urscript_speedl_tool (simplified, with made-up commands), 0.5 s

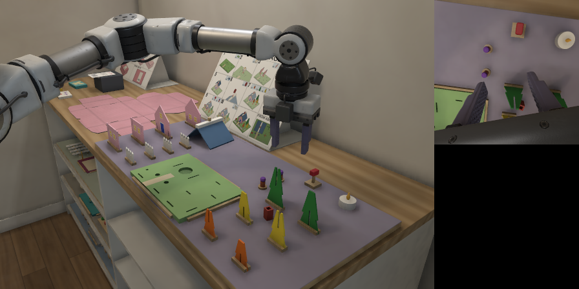R 162 333 727, 7 99 11, 83 1 -56, 60. Base. Camera 481, 0 42 91, 100 1 0

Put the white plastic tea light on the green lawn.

speedl(in_tool([0.032, 0.220, 0.090, 0.04, 0.11, -0.26]), a=5)
rq_move(117)
set_base([0.000, 0.000, 0.000])
